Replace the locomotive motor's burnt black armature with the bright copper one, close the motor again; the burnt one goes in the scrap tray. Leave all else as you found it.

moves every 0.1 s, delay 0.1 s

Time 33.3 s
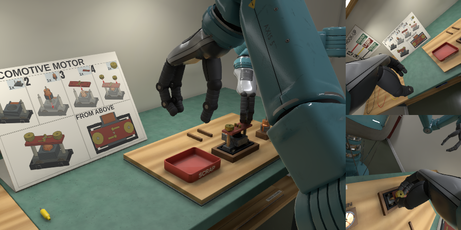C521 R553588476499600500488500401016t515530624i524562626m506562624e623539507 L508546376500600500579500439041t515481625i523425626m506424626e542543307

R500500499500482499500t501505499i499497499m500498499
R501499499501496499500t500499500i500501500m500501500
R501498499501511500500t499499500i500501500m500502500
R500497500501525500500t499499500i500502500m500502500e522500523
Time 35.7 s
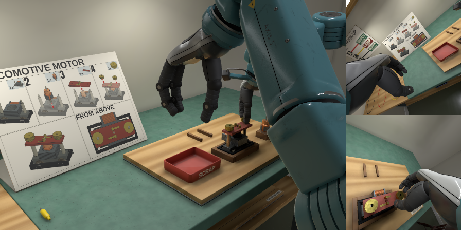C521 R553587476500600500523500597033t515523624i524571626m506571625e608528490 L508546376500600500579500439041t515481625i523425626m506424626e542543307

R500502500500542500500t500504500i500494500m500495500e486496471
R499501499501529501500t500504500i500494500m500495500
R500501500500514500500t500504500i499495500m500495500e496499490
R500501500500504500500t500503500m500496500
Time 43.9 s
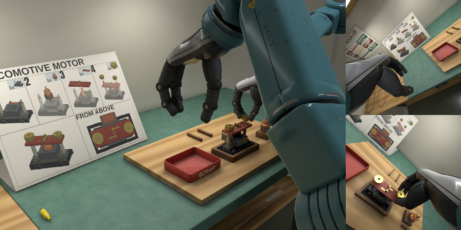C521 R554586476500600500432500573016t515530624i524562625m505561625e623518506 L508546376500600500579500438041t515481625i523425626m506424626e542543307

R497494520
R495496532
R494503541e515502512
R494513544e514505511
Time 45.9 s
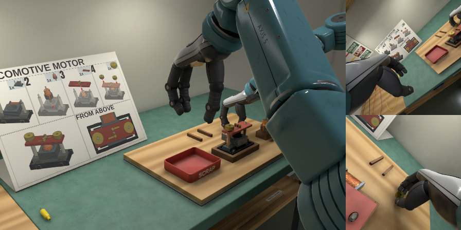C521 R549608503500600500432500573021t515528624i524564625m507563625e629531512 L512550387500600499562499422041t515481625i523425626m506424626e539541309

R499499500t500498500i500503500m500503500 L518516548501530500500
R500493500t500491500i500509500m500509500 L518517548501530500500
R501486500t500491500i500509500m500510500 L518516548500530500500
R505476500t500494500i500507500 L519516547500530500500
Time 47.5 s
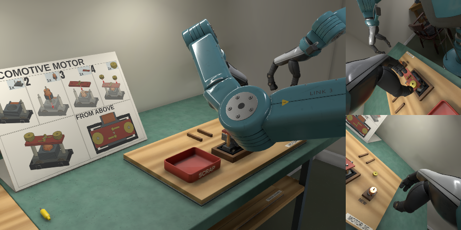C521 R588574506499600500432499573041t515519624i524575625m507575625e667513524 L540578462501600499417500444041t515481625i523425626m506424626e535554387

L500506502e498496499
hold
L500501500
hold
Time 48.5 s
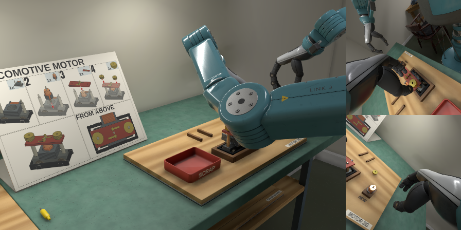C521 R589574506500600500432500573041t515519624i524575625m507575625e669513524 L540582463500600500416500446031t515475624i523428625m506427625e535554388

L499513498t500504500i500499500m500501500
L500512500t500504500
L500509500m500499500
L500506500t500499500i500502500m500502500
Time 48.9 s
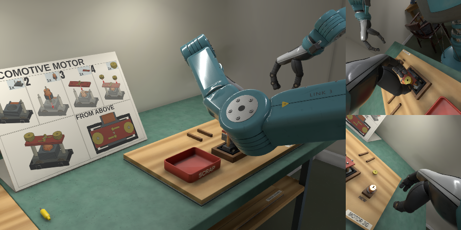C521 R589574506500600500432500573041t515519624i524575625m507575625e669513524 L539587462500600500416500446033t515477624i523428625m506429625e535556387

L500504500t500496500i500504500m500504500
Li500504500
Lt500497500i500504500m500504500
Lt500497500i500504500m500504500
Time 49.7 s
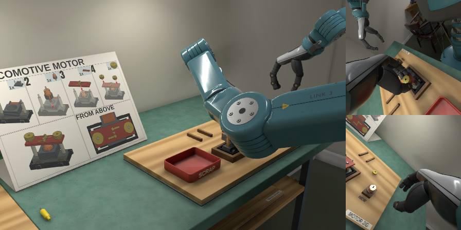C521 R589574506500600500432500573041t515519624i524575625m507575625e669513524 L540588462500600500416500446020t515471624i524436626m506436625e536557387

Lt501488497i499507498m500507498
L500500500t502475490i498515495m499514494
L500500500500499500500t504465484i497520492m499519491
L500500500500494500500
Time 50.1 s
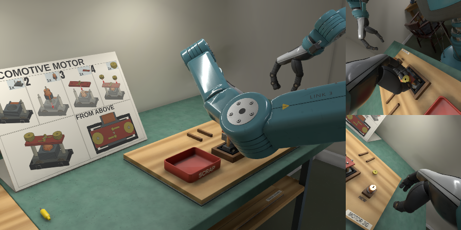C521 R589574506500600500432500573041t515519624i524575625m507575625e669513524 L540589462500600500416500446016t515469624i524437625m506437625e536557387

L500500500500489500500i497519493
L500500500500487500500m499517492
L500500500500484500500
L501500500500469500500
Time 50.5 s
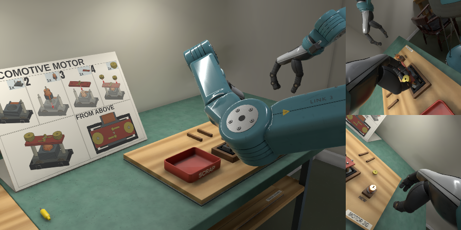C521 R589574506500600500432500573041t515519624i524575625m507575625e669513524 L539589462500600500426500433014t514468623i526438625m505438624e535559383

L500501500500454500500
L500501500500447500500
L501501501500445499500t504474490i496514495m500512495
L500501501501445499500t501491498i498505499m500504499
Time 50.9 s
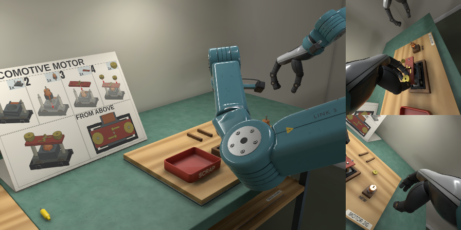C521 R589574506500600500432500573041t515519624i524575625m507575625e669513524 L540589462500600499494499400014t514468624i526438625m505439624e535566372

L500501501501445500500t500499500i501500500m501500500
L500501501500444500500t500499500i500501500m500501500
L500501501499444500500
L501501501499445500500m500501499e517500538
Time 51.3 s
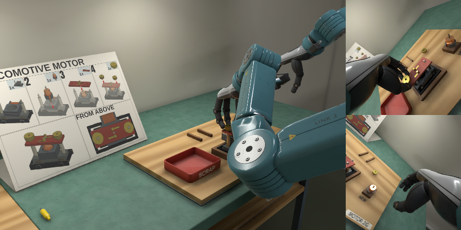C521 R589574506500600500432500573041t515519624i524575625m507575625e669513524 L540589462500600500569500428018t513471624i526438625m505438625e541571380

L501500501499446500500t502496499e508484537
L502500501499454500500m500501499e491459532
L501500501499462500500t502495498e482439526
L499500499499465500500t502493499i498504499m501504499e488436525
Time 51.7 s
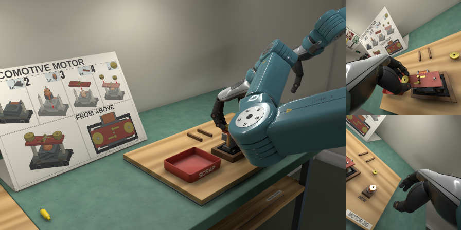C521 R589574506500600500432500573041t515519624i524575625m507575625e669513524 L540589463500600501598500481018t513470624i526438625m505436625e541563391

L499500499499459500500t503484496i497508498m501508497e501440529
L499500499499451500500t503474491i496513496m501513495e514448535
L498499499500446500500t503471488i497515494m500515493e523460535
R500500500 L499499498500445500500t502475490i497513495m500513494e528472532
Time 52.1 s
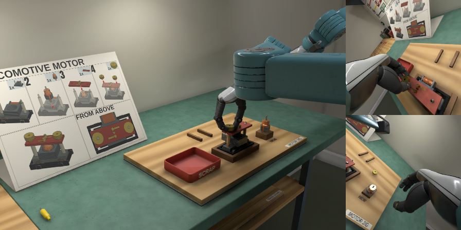C521 R589574506500600500432500573041t515519624i524575625m507575625e669513524 L540589463500600500589500545015t514469624i524439625m506437625e541538403

R500500499500499500500 L500499499500453500500t502479493i498510497m500510496e527483526
L500499499500465500500t502484495i498507498m500507497e521491519
L500498499500480500500t501492498i499503499m500504499
Lt501500500i500500499m499500500
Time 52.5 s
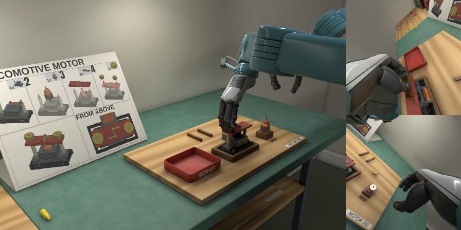C521 R589574506500600500431500573041t515519624i524575625m507575625e669513524 L540589463500600500546500589016t513470624i524440625m507437625e551529415

L500498499500508500500t501500500i500499500m500499500
L500497499500520500500t500501500i500499500
L500497500500534500500t500501499i500498500m500498499e481493484
L500498500500547500500t500502500i500496500m500496500
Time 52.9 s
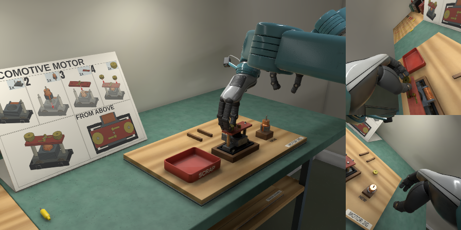C521 R589574506500600500431500573041t515519624i524575625m507575625e669513524 L540588463500600500567500574021t514473624i525438625m506435625e548527412

L500500500500554500500t500505499i500492500m500494500e474480472
L500500500500555499500t501505500
L501500500500555499500t501503500
L501500500500555500500i499498500
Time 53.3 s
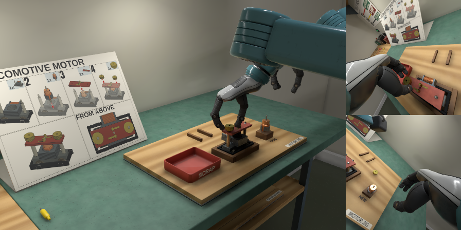C521 R589574506500600500431500573041t515519624i524575625m507575625e669513524 L540588463500600500600500501032t515478624i525430625m506430625e537520398

L500500500500555500500
L500500500500555499500
L500500499500555499500e482497457
L500500499500554499500
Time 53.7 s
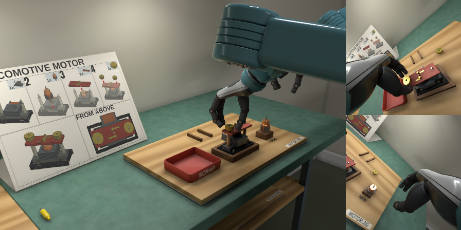C521 R589574506500600500431500573041t515519624i524575625m507575625e669513524 L540588462500600499576500434033t515478624i524429625m506429625e529519385

L500500500500549499500
L499500501500541499500
L498500501500537499500e498497490
L499500501500535499500
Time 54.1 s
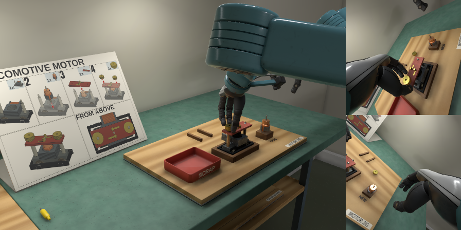C521 R589574506500600500431500573041t515519624i524575625m507575625e669513524 L540588462500600499516499401033t515478624i524429625m506429625e525518372

L499499501501533500500
L499500501501533500500e497528499
L499501500500536500500e499542504
L500501500500542500500e504545515
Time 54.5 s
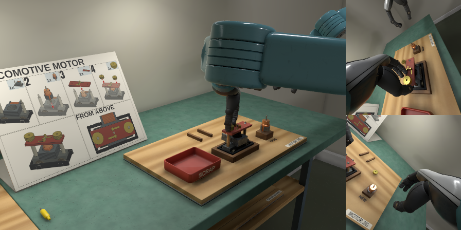C521 R589574506500600500431500573041t515519624i524575625m507575625e669513524 L540587463500600500460499408033t515478624i524429625m506429625e524528371

L500501500500547500500
L500501500500551500500
L500501500500553500500t500497500i500503500m500502500
L501502500500545500500t500495500i500505500m500504500
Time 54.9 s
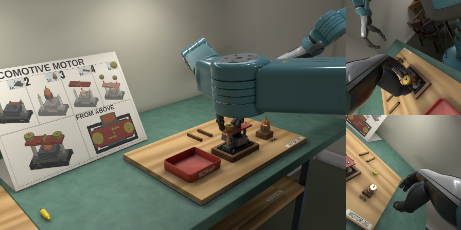C521 R589574506500600500431500573041t515519624i524575625m507575625e669513524 L539588462501600500409501459032t515477624i524430625m506430625e530537387

L501502500500532501500t500495500
L500501500499517501500t500496500i500505500m500504500
Lt500496500i500505500m500504500
Lt500501500m500504500
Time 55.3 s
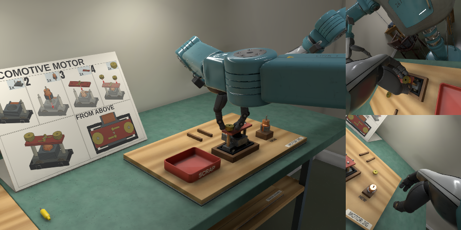C521 R589574506500600500431500573041t515519624i524575625m507575625e669513524 L540588462501600500401501488021t515472624i524436625m506435625e536537397

L500500500500500501500t501492498i500503499m500502499
Lt502478492i499509496m499508496
Lt504466485i498515494m499513493
L500499501500498501500t503468487
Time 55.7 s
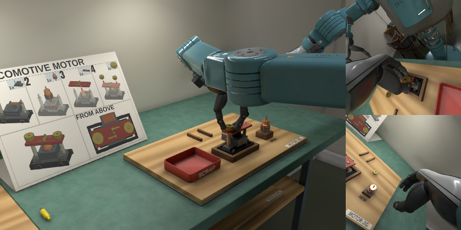C521 R589574506500600500431500573041t515519624i524575625m507575625e669513524 L540588462501600500401501489016t516469623i524438625m506437624e536537397

L500500501500489501500t502473489i497513495m500512495
L500500500500476500500t502477491i497512496m500511496e483499473
L500501500500461500500t502479493i497511497m500510497
L500501500500451500500t502480493i498510497m500509497
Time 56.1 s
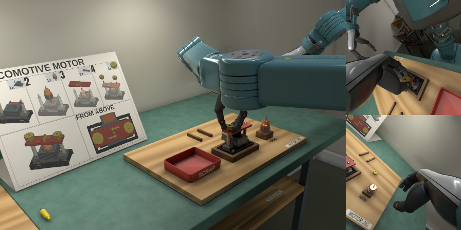C521 R589574506500600500431500573041t515519624i524575625m507575625e669513524 L539589462499600499407499464016t515469623i524438625m506437624e532537391

L500500500501450500500t502481494m500508497e483493455
L500501500501452500500t502481494i499509497e488480465
L500501500501455500500t502482494
L500501500500460499500i498508497m500507497
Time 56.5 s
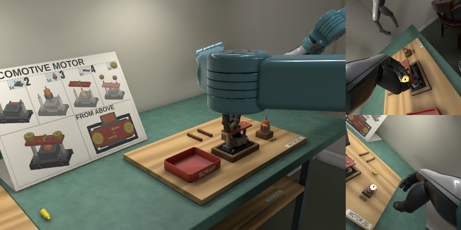C521 R589574506500600500431500573041t515519624i524575625m507575625e669513524 L540588462499600500462499408016t515469624i524438625m506437624e524530371

L500501500500463499500e498488493
L500501500500462499500t502483494e499497497
L500501500500460499500
L499500500500458500500t502484495
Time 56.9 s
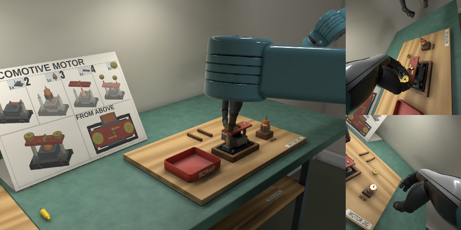C521 R589574506500600500431500573041t515519624i524575625m507575625e669513524 L540589462500600499510499400016t515469624i524438625m506436624e524527369

L499500501500452500500
L499501501500447500500
L499500501500444501500e514503541
L499500500500444501500
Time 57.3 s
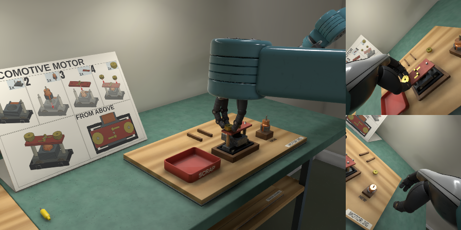C521 R589574506500600500431500573041t515519624i524575625m507575625e669513524 L540588463501600500580500440017t515469624i524438625m506436624e527529382

L499500500500444500500
L500500500500444500500e525503543
L500501499499444500500e529487544
L500500499499445501500e531484541
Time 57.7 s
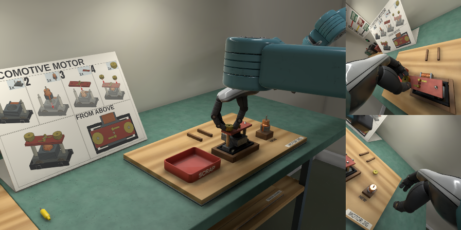C521 R589574506500600500431500573041t515519624i524575625m507575625e669513524 L540588463501600501600499509017t515469624i524438625m506437624e534531396

L500500500500445501500
L500500500500446500500e529507529
L500500499500455500500
L500500499500467501500t502487496i499506498m500506498e519499516
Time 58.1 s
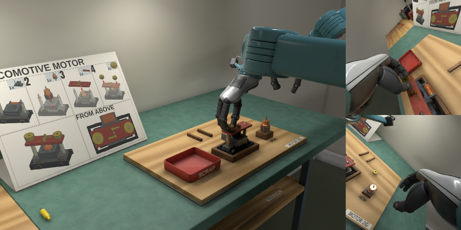C521 R589574506500600500431500573041t515519624i524575625m507575625e669513524 L540588463500600500557500582017t515469624i524438625m506437624e549530413

R500500500 L500500499500483500500t501495499i500502500m500502500
L499499500500497500500t500501500i500499500m500499500
L499498500500511500500t500501500i500499500
L500498500500523500500t500501500i500498500m500498500
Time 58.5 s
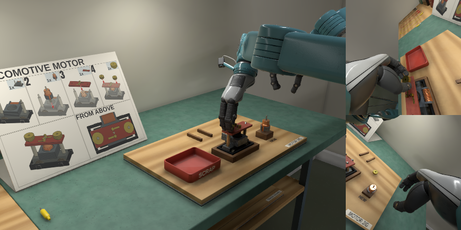C521 R589574506500600500431500573041t515519624i524575625m507575625e669513524 L540588462500600500546500589020t515471624i524436625m507436625e552529415

L500498500500537500500t500501500i500498500m500497500e479493481
L499499500501548500500t500505500i500495500m500495500e475486477
L499499500501554500500t500506500i500495500
L500500499500555500500t500504500
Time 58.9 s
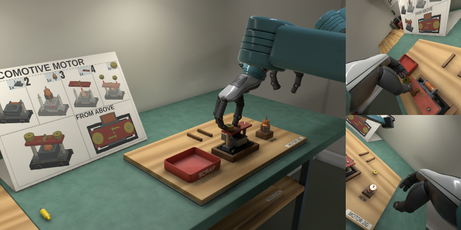C521 R589574506500600500431500573041t515519624i524575625m507575625e669513524 L539587463500600500588500547027t515475624i524432625m507432624e544525408

L501500500499555500500m500498501
L501500500500555500500i500499500
L500500500500555499500
L500500500500555499500e479495456
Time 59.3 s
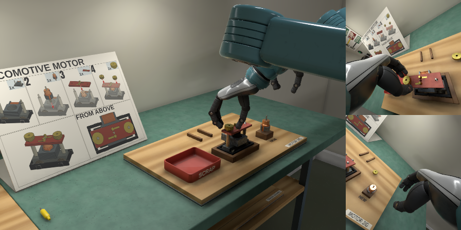C521 R589574506500600500431500573041t515519624i524575625m507575625e669513524 L540588463500600500594500466032t515477624i524430625m507429625e533519393

L500500500500555499500
L500500500500554499500e487497462
L499500499500547499500
L499500500500540499500
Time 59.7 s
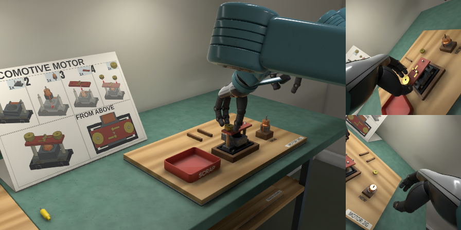C521 R589574506500600500431500573041t515519624i524575625m507575625e669513524 L540588462500600499541499409033t515477624i524429625m507429625e526518376

L499500501500536499500
L498499501501534499500
L498499501501533500500
L499500501500533500500e498528501
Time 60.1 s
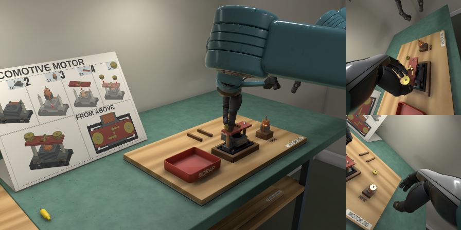C521 R589574506500600500431500573041t515519624i524575625m507575625e669513524 L540587462500600500482500402033t515477624i524429625m507429625e524520370

L500501500500537500500e500542507
L500501499500544500500e505542517
L500501500500548500500
L500501501500552500500
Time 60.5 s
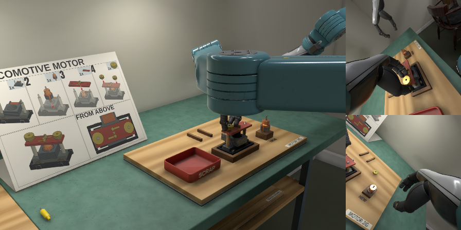C521 R589574506500600500431500573041t515519624i524575625m507575625e669513524 L539587462500600500428500430033t515477624i524429625m507429625e526536378

L501501501500552500500t500496500i500503500m500504500
L501502500500542500500t500495500i500504500m500505500
L501502500500529501500i500504500m500505500
L500501500500515502500t500496500i500504500m500505500
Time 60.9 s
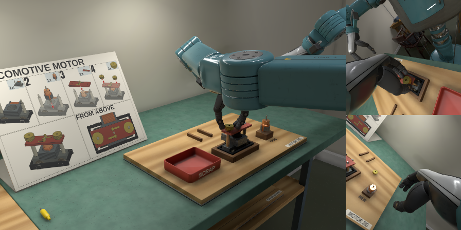C521 R589574506500600500431500573041t515519624i524575625m507575625e669513524 L540588463502600501401502484025t515473624i524433625m507434625e535538395

Lt500501500i500504500m500504500
Lt500501500i500502500m500501500
Lt500495499m500502499
L500500500499496500500t501488497i499503499m500505498
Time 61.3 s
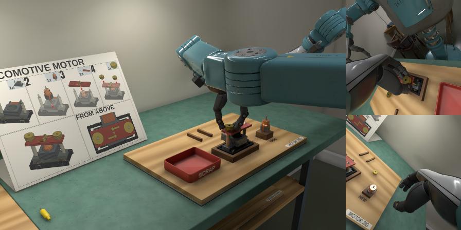C521 R589574506500600500431500573041t515519624i524575625m507575625e669513524 L540588463500600501401500489022t515474624i524436625m507436625e536537397

L500501500499486500500t501489498e491500485
L500501500500474500500t501491498
L500501499500459501500t501490497i500503499m499505498e477499456
L500501499500450500500t501488497i499504499m499506498
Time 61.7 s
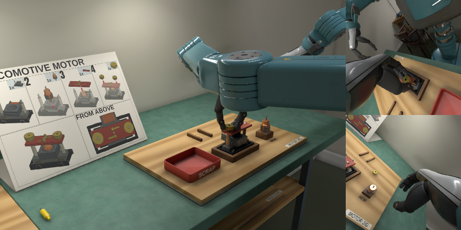C521 R589574506500600500431500573041t515519624i524575625m507575625e669513524 L540588463499600499412499453018t515471624i524437625m506438625e529537385

L500500499501450500500t502486496i499505498m499507497e483489455
L500500500501452500500t502484496i499506499m500508497e488480466
L500500500501456500500t503483495i499507498m500509497
L500500500501460499500
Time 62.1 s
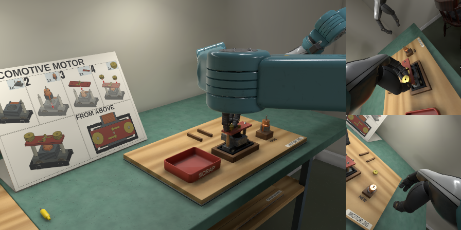C521 R589574506500600500431500573041t515519624i524575625m507575625e669513524 L539588462499600499464499407017t515470624i524437625m506438625e524530371

L501501500500463499500e499489493
L501501500500462499500
L501501500500460500500
L501500500500457500500
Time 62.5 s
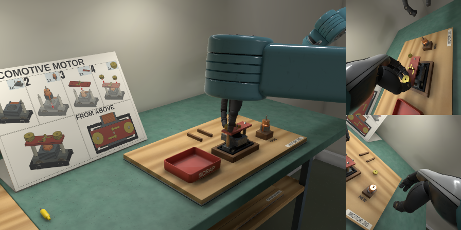C521 R589574506500600500431500573041t515519624i524575625m507575625e669513524 L540588462500600499513499401016t515469624i524437625m506438625e524527369

L501500500500451500500
L500501501500447500500
L500501501500444500500
L500500501500443501500e519506546
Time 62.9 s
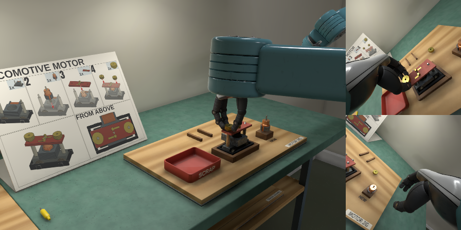C521 R589574506500600500431500573041t515519624i524575625m507575625e669513524 L540588462501600500582500443016t515470624i524437625m506438625e528529382

L500500501499444501500
L500501500499444500500e527501546
L501501499499444500500e530487543
L501500500499444500500e532486540
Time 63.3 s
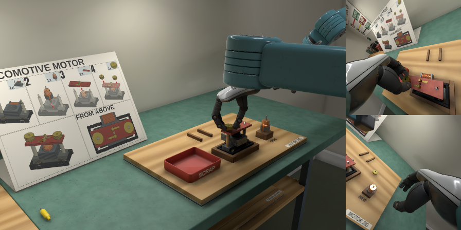C521 R589574506500600500431500573041t515519624i524575625m507575625e669513524 L540588463500600501599499512016t515470624i524437625m506438625e535530397

L500500500499443500500
L500500500499446500500e529509529
L501500499499457500500e524503521
L500500500500470500500t502488496i499505498m500506497e518498515
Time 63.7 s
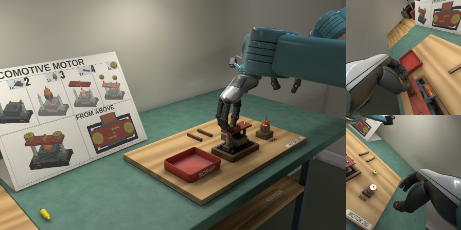C521 R589574506500600500431500573041t515519624i524575625m507575625e669513524 L540588463500600500561500580016t515470624i524437625m506438625e547529411

L500500500500485500500t500497499i500502499m500502499
L500499500500499500500t500501500i500499500m500499500
L500498500500513499500t500501500i500499500m500499500
L500497500500525499500t500501500i500498500m500498500
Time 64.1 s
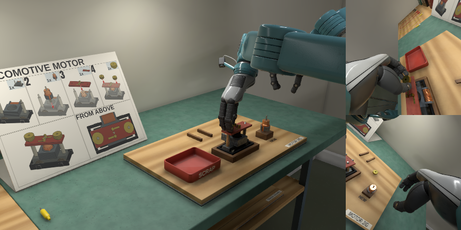C521 R589574506500600500431500573041t515519624i524575625m507575625e669513524 L540588463500600500551500586020t515472624i524436625m506436625e551528414

L500497500500539500500t500502500i500498500m500498500e479492482
L500499500500550500500t500505500i500494500m500493500e475485475
L500500500500555500500t500505500i500495501
L500500499500555500500
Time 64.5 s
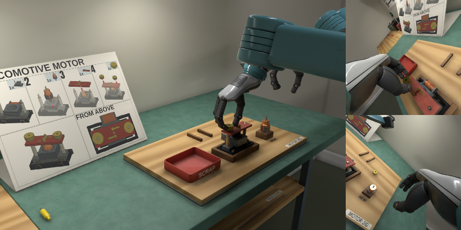C521 R589574506500600500431500573041t515519624i524575625m507575625e669513524 L539587463500600500590500544028t515475624i524432625m506432625e544524408

L501500499500555500500
L500500500500555500500
L500500500500555499500
L500500500500555499500e480496457
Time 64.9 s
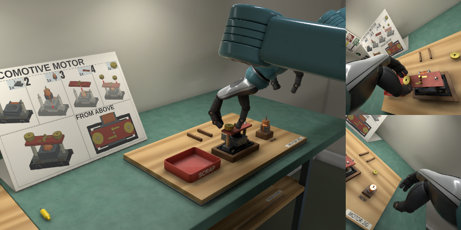C521 R589574506500600500431500573041t515519624i524575625m507575625e669513524 L540587463500600500593500463032t515477624i524430626m506429625e533519392

L500501499500555499500
L500500500500553499500e488497463
L499500500500546499500
L499500500500539499500
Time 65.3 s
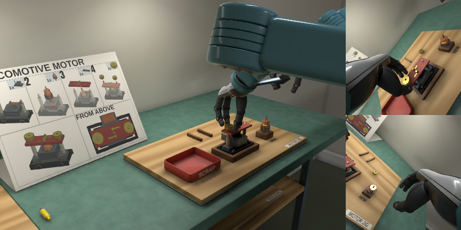C521 R589574506500600500431500573041t515519624i524575625m507575625e669513524 L540587462500600499538499407033t515477624i524430626m506429625e526518375

L499501500500535499500
L498500501501534500500
L499499501501533500500
L500500501500534500500e498531502
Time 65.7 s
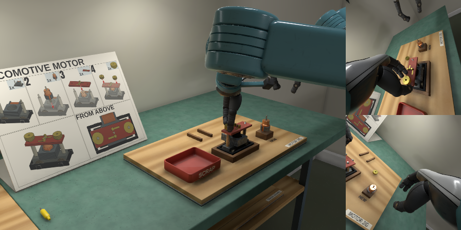C521 R589574506500600500431500573041t515519624i524575625m507575625e669513524 L540587462500600500486500401033t515477624i524430626m506429625e525519370

L500500501500538500500e501544509
L500501500500544500500e506541520
L500501499500549500500
L500502500500553500500
